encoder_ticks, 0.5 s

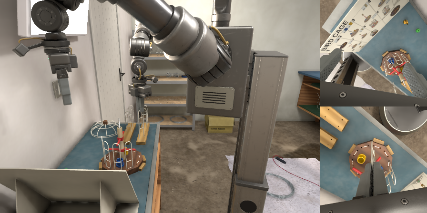R joints 106 3 -107 120 -69 6 140, 388 -39 1108, 0 -1 -100, -91 41 -1, 3. L joints 141 43 -129 115 -74 31 -160, 460 341 1285, 0 0 -100, 72 -70 0, 110. Torso joints 895. Base. Camera 22 800 1451, 29 -90 -34, -95 -30 -1
3253,2084,830,3415,1265,2115,3642,3,3648,2532,583,3354,1203,2404,228,110,895,0,0,2048

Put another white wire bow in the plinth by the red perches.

3174,1941,779,3262,1302,2070,3419,0,3647,2532,584,3355,1204,2403,231,110,896,0,0,2048
